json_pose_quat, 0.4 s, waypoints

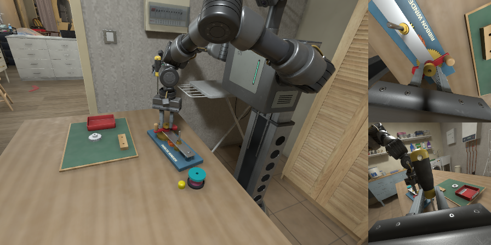R 479 -250 228, 45 89 -6, 89 -45 -1, 26. L 498 37 84, 0 0 -100, 85 -52 0, 29. Base. Camera 673 699 462, -32 -82 -47, -94 32 8
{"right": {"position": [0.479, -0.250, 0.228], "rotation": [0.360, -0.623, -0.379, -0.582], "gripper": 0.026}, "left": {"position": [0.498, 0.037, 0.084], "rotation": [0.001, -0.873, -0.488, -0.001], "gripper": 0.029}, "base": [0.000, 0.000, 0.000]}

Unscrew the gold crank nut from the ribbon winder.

{"right": {"gripper": 0.000}, "left": {"position": [0.498, 0.035, 0.084], "rotation": [0.002, -0.554, -0.832, 0.000], "gripper": 0.000}}
